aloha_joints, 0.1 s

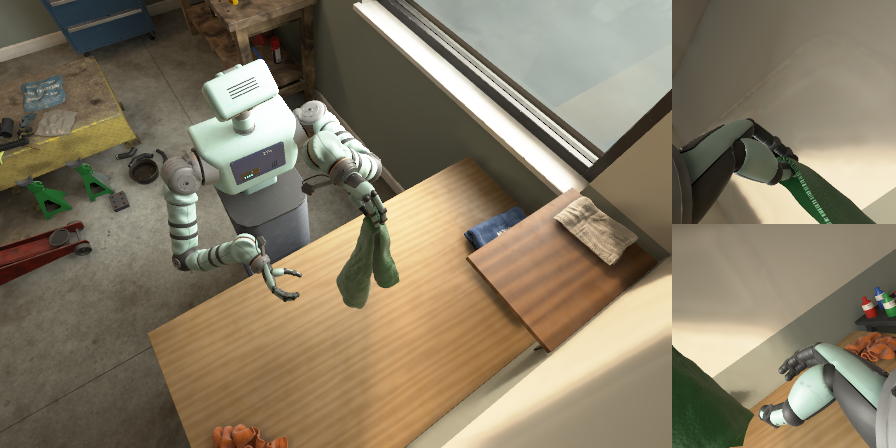R joints 25 28 -25 130 16 -68 139, 504 -83 316, 57 80 -16, 81 -58 0, 46, tips 13 10 104, 18 69 105, 3 69 106. L joints 99 26 -23 85 43 -118 79, 592 91 682, 75 13 -65, -64 -11 -76, 0, tips 13 -31 105, 19 -43 106, 4 -42 105. Torso joints 301. Base. Camera 855 -188 1342, -40 27 -88, 51 86 3
[1.731, 0.449, -0.398, 1.475, 0.742, -2.053, 1.371, 0.00, 0.013, -0.031, 0.105, 0.019, -0.043, 0.106, 0.004, -0.042, 0.105, 0.435, 0.482, -0.441, 2.263, 0.272, -1.193, 2.429, 0.57, 0.013, 0.010, 0.104, 0.018, 0.069, 0.105, 0.003, 0.069, 0.106, 0.301, 0.000, 0.000, 0.000]

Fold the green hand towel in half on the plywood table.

[1.732, 0.448, -0.397, 1.474, 0.743, -2.054, 1.371, 0.00, 0.015, -0.055, 0.094, 0.016, -0.028, 0.099, 0.004, -0.034, 0.101, 0.384, 0.517, -0.464, 2.211, 0.217, -1.008, 2.395, 0.57, 0.013, 0.010, 0.104, 0.018, 0.069, 0.105, 0.003, 0.069, 0.106, 0.301, 0.000, 0.000, 0.000]
